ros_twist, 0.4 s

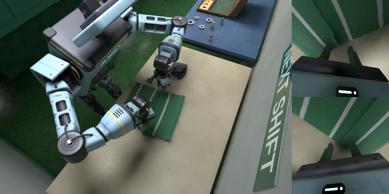R 444 -164 869, 1 0 -100, 56 83 1, 48. L 413 101 866, 1 0 -100, -82 58 -1, 49. Base. Camera 696 -493 1730, -32 47 -82, 86 50 -5

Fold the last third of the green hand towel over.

right_twist: {linear: {x: 0.086, y: 0.005, z: 0.052}, angular: {x: 0.00, y: 0.01, z: -0.91}}
right_gripper: {position: 0.048}
left_twist: {linear: {x: 0.084, y: 0.009, z: 0.056}, angular: {x: -0.01, y: 0.00, z: 0.84}}
left_gripper: {position: 0.049}
cmd_vel: {linear: {x: 0.000, y: 0.000}, angular: {z: 0.000}}
